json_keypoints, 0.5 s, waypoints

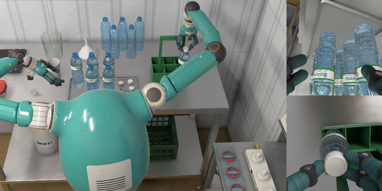R 407 -500 234, -1 2 -100, 18 98 2, 20, tips 0 -19 144, 12 20 146, -12 17 145. L 364 169 184, 9 -69 -72, 99 15 -1, 73, tips 0 45 145, 12 -44 146, -12 -44 146. Base. Camera -1000 69 1384, 68 -17 -71, -21 -98 3
{"right": {"points": [408.4, -502.7, 354.3, 403.3, -519.7, 234.0, 410.6, -480.1, 234.8], "thumb": [0.0, -19.1, 144.0], "index": [11.5, 19.7, 145.9], "middle": [-11.5, 16.8, 144.9]}, "left": {"points": [352.7, 251.6, 269.9, 409.8, 175.7, 183.2, 318.3, 161.8, 184.5], "thumb": [0.0, 45.5, 145.3], "index": [11.5, -44.4, 146.4], "middle": [-11.5, -44.0, 146.5]}, "base": [0.0, 0.0, 0.000]}

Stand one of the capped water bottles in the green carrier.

{"right": {"points": [408.7, -502.5, 354.5, 405.0, -512.2, 234.3, 409.7, -487.1, 234.8], "thumb": [0.0, 15.0, 124.9], "index": [11.5, -13.3, 128.0], "middle": [-11.5, -11.5, 130.2]}, "left": {"points": [352.2, 252.2, 269.9, 409.5, 176.2, 183.2, 317.7, 162.3, 184.5], "thumb": [0.0, 45.2, 144.9], "index": [11.5, -44.5, 146.7], "middle": [-11.5, -44.5, 147.1]}, "base": [0.1, -0.1, 0.000]}
